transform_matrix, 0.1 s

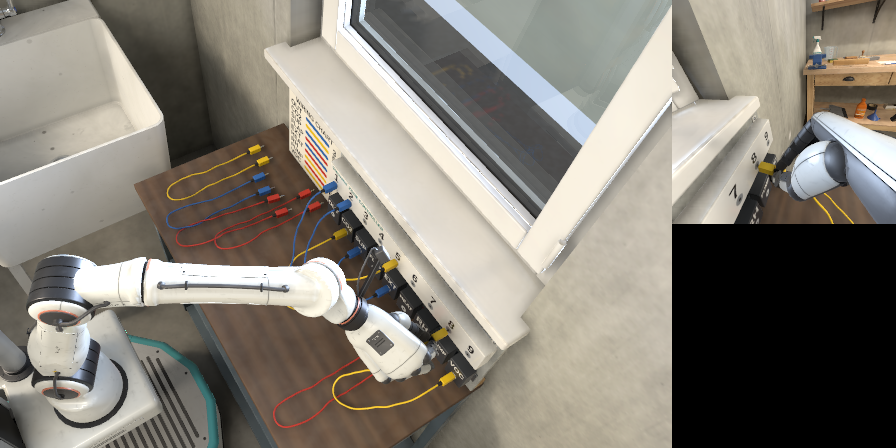R 677 -408 186, 64 -3 -76, -4 -100 0, 0, tips 21 53 177, 23 76 179, 9 62 101, -14 57 90, -30 56 81. Base. Camera 226 -631 1248, 35 43 -83, 83 -56 7
matrix: 0.764 -0.044 0.643 0.677 -0.032 -0.999 -0.030 -0.408 0.644 0.002 -0.765 0.186; gripper: 0.000; thumb: 0.021 0.053 0.177; index: 0.023 0.076 0.179; middle: 0.009 0.062 0.101; ring: -0.014 0.057 0.090; little: -0.030 0.056 0.081
base: 0.000 0.000 0.000

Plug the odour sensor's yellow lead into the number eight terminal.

matrix: 0.764 -0.043 0.644 0.685 -0.032 -0.999 -0.029 -0.405 0.644 0.002 -0.765 0.187; thumb: 0.022 0.066 0.173; index: 0.025 0.063 0.174; middle: 0.009 0.062 0.097; ring: -0.014 0.057 0.086; little: -0.029 0.057 0.077
base: 0.000 0.000 -0.001
